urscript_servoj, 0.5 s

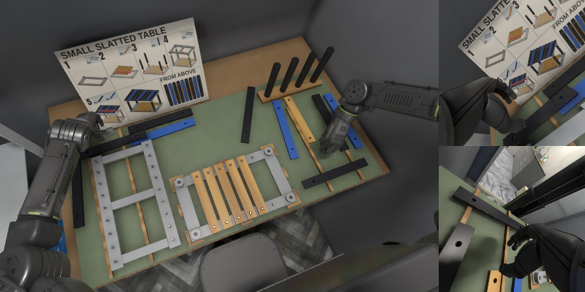R joints 77 65 -114 83 122 -71 -151, 397 -359 77, 19 16 -97, -86 50 -8, 35, tips 12 16 105, 20 63 105, 5 63 105, -8 34 54, -18 33 48. L joints 59 45 -68 69 53 -48 29, 655 318 137, 0 0 -100, -100 0 0, 38, tips 13 -14 104, 20 -65 105, 6 -64 105, -9 -34 55, -19 -34 49. Torso joints 856. Base. Camera 211 103 847, 35 -15 -92, -35 -94 2
servoj([1.3519, 1.1331, -1.9873, 1.4539, 2.1272, -1.2476, -2.6322]) # right
rq_move(145) # right
set_thumb([0.012, 0.016, 0.105]) # right
set_index([0.020, 0.063, 0.105]) # right
set_middle([0.005, 0.063, 0.105]) # right
set_ring([-0.008, 0.034, 0.054]) # right
set_little([-0.018, 0.033, 0.048]) # right
servoj([1.0383, 0.7934, -1.1954, 1.2128, 0.9324, -0.8326, 0.5043]) # left
rq_move(134) # left
set_thumb([0.013, -0.014, 0.104]) # left
set_index([0.020, -0.065, 0.105]) # left
set_middle([0.006, -0.064, 0.105]) # left
set_ring([-0.009, -0.034, 0.055]) # left
set_little([-0.019, -0.034, 0.049]) # left
set_torso([0.856])
set_base([0.000, 0.000, 0.0000])

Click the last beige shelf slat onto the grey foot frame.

servoj([1.2378, 1.0917, -1.8664, 1.2820, 2.3070, -1.0675, -2.6319]) # right
set_ring([-0.008, 0.033, 0.055]) # right
set_little([-0.018, 0.033, 0.049]) # right
servoj([1.0378, 0.7944, -1.1953, 1.2141, 0.9322, -0.8327, 0.5048]) # left
rq_move(135) # left
set_thumb([0.013, -0.014, 0.105]) # left
set_ring([-0.008, -0.034, 0.055]) # left
set_little([-0.018, -0.034, 0.049]) # left
set_base([0.000, 0.000, -0.0001])
